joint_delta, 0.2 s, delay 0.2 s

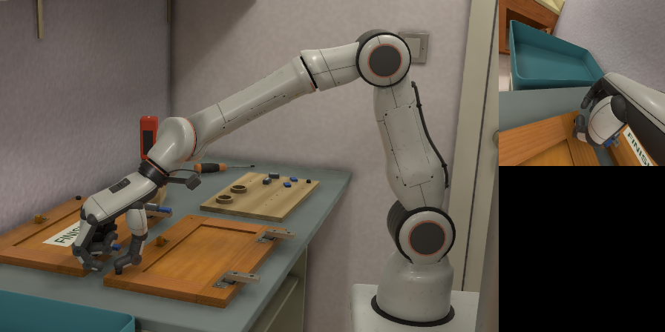R joints -6 11 109 34 31 -67, 663 151 828, 9 5 -100, 84 53 10, 6, tips 24 47 156, 25 87 157, 8 62 105, -14 57 94, -30 55 85. Torso joints 317. Camera 274 1383 1391, 10 -96 -26, -99 -11 3

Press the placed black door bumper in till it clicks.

R504486495481518510504t499496504i500499500m500500500r500500500l500500500
